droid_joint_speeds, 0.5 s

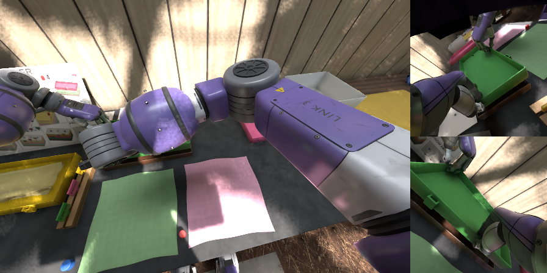R joints 112 -3 -103 97 47 -98 97, 463 101 79, 3 -24 -97, 100 0 3, 0, tips 16 40 124, 18 51 124, 4 52 126, -13 52 121. L joints 94 39 -49 43 97 -92 -92, 592 303 83, 4 -1 -100, 0 100 -1, 0, tips 16 -39 124, 23 -51 124, 4 -52 124, -13 -51 122. Torso joints 406. Base. Camera 169 -16 480, 61 -13 -78, -21 -98 0

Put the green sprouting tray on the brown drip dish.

[-0.10, -0.01, 0.04, -0.03, -0.11, -0.07, -0.04, 1.00, -0.002, 0.000, 0.000, -0.001, 0.000, 0.000, 0.000, -0.004, -0.003, 0.000, 0.000, 0.000, -0.02, -0.02, 0.00, -0.05, 0.01, 0.02, -0.06, 0.99, 0.000, 0.000, 0.000, 0.000, 0.000, 0.000, 0.000, 0.000, 0.000, 0.000, 0.000, 0.000, 0.001, 0.000, 0.000, 0.000]
